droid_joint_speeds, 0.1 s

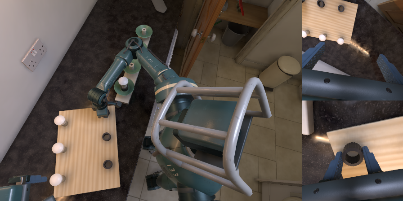R joints 69 65 -77 122 -102 89 -127, 378 -265 30, 1 0 -100, -5 100 0, 41. L joints 152 5 -135 51 -24 110 -148, 447 102 476, 0 0 -100, 0 100 0, 110. Torso joints 421. Base. Camera 227 49 903, -11 -38 -92, -99 12 7

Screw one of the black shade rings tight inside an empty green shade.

[0.20, 0.09, 0.18, 0.06, 0.28, 0.25, 0.04, 0.67, 0.00, 0.00, 0.00, -0.01, 0.00, 0.00, 0.00, 0.00, 0.000, 0.000, 0.000, 0.00]
